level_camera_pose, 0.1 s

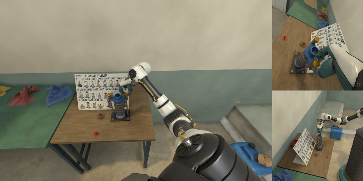R -69 514 561, -1 100 -1, -95 -1 31, 19, tips 13 29 124, 24 62 125, 7 62 125, -10 40 58, -21 40 52. Base. Head -42 41. Camera 756, 0 65 76, 100 0 0
R483628390499600499405499531019t500500500i500500500m500500500r500500500l500500500 B500500500 E500500

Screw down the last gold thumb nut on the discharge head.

R483628390499600499431500572004t505525491i498489496m499489495
